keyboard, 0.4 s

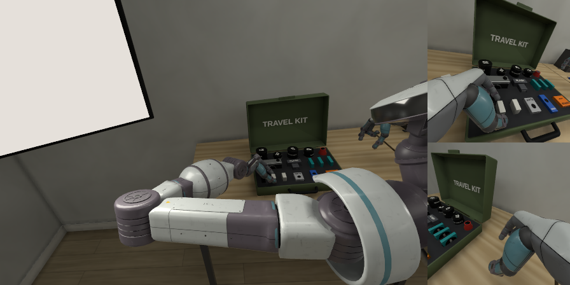R 670 675 987, -42 90 -11, -27 -1 96, 40, tips 22 16 153, 21 99 155, 9 54 93. L 174 729 869, 69 72 -5, -2 -4 -100, 27, tips 22 -24 153, 23 -87 155, 9 -55 81. Base. Camera 1601, -7 51 86, 99 14 0

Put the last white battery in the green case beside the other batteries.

R> x1 L> a4 r40 w5 e1 j1 z9 thumb -1 0 1 index 0 -2 0 middle 0 0 7
